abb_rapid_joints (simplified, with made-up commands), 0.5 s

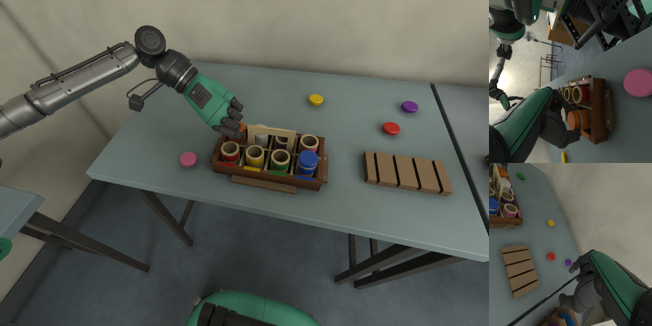R joints 165 77 -147 112 -81 53 172, 519 -320 189, 10 -13 -99, 81 58 0, 30, tips 15 16 124, 15 78 126, 7 44 74, -10 40 66, -21 39 59. L joints 67 59 -59 99 118 -72 -117, 497 145 68, 41 -41 -82, 71 71 0, 21, tips 15 -21 124, 15 -70 125, 6 -45 63, -10 -42 56, -22 -42 51. Torso joints 193. Base. Camera 158 20 429, 55 18 -81, 24 -97 -5
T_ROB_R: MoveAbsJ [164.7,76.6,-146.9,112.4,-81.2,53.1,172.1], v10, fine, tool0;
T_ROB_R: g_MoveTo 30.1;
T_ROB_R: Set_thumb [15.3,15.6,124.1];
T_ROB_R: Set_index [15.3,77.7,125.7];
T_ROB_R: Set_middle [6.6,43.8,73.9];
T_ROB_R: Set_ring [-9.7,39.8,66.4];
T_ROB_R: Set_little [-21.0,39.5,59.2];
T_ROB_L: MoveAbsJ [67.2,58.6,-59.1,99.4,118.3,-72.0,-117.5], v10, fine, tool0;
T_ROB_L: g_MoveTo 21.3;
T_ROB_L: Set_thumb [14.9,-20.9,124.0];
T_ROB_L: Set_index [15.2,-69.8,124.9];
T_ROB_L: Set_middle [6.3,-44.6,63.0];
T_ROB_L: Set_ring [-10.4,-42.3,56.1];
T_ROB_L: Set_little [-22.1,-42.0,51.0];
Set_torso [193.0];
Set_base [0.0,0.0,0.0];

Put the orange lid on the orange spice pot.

T_ROB_R: g_MoveTo 30.3;
T_ROB_R: Set_thumb [15.3,15.4,124.1];
T_ROB_R: Set_index [15.3,77.8,125.7];
T_ROB_R: Set_middle [6.6,43.8,74.0];
T_ROB_R: Set_little [-20.7,39.4,59.2];
T_ROB_L: g_MoveTo 25.0;
T_ROB_L: Set_thumb [15.2,-17.7,124.2];
T_ROB_L: Set_index [15.1,-72.3,125.2];
T_ROB_L: Set_middle [6.3,-44.7,62.9];
T_ROB_L: Set_ring [-10.6,-42.5,55.9];
T_ROB_L: Set_little [-21.7,-42.0,50.9];
Set_base [-0.1,-0.1,0.0];
